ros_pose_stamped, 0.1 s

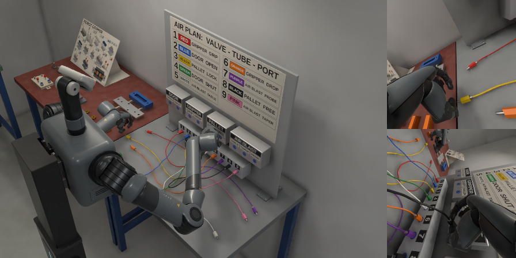R 646 -62 206, 67 1 -74, 15 98 15, 1, tips 16 33 107, 25 57 109, 6 45 63, -14 43 56. L 449 436 48, 1 -1 -100, -89 -46 0, 9, tips 17 -28 107, 26 -64 109, 6 -44 75, -13 -40 67. Base. Camera -334 -1164 1485, 47 61 -63, 79 -61 0
right_pose: {position: {x: 0.6455, y: -0.0619, z: 0.2056}, orientation: {x: 0.097, y: 0.929, z: 0.045, w: 0.355}}
right_gripper: {position: 0.0012}
right_thumb: {thumb_x: 0.0161, thumb_y: 0.0331, thumb_z: 0.1071}
right_index: {index_x: 0.0248, index_y: 0.0566, index_z: 0.1092}
right_middle: {middle_x: 0.0056, middle_y: 0.0449, middle_z: 0.0632}
right_ring: {ring_x: -0.0136, ring_y: 0.0430, ring_z: 0.0562}
left_pose: {position: {x: 0.4494, y: 0.4359, z: 0.0480}, orientation: {x: 0.855, y: -0.519, z: 0.007, w: 0.003}}
left_gripper: {position: 0.0089}
left_thumb: {thumb_x: 0.0170, thumb_y: -0.0284, thumb_z: 0.1071}
left_index: {index_x: 0.0255, index_y: -0.0641, index_z: 0.1090}
left_middle: {middle_x: 0.0056, middle_y: -0.0436, middle_z: 0.0748}
left_ring: {ring_x: -0.0131, ring_y: -0.0402, ring_z: 0.0666}
base: {forward: 0.0000, left: 0.0000, turn_left: 0.000}

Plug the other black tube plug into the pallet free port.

right_pose: {position: {x: 0.6528, y: -0.0610, z: 0.2076}, orientation: {x: 0.101, y: 0.926, z: 0.044, w: 0.360}}
right_gripper: {position: 0.0005}
right_thumb: {thumb_x: 0.0211, thumb_y: 0.0470, thumb_z: 0.1001}
right_index: {index_x: 0.0238, index_y: 0.0439, index_z: 0.1018}
right_middle: {middle_x: 0.0056, middle_y: 0.0449, middle_z: 0.0631}
right_ring: {ring_x: -0.0135, ring_y: 0.0432, ring_z: 0.0570}
left_pose: {position: {x: 0.4493, y: 0.4358, z: 0.0480}, orientation: {x: 0.855, y: -0.519, z: 0.007, w: 0.003}}
left_thumb: {thumb_x: 0.0168, thumb_y: -0.0281, thumb_z: 0.1074}
left_index: {index_x: 0.0257, index_y: -0.0636, index_z: 0.1085}
left_middle: {middle_x: 0.0056, middle_y: -0.0437, middle_z: 0.0744}
left_ring: {ring_x: -0.0132, ring_y: -0.0402, ring_z: 0.0662}
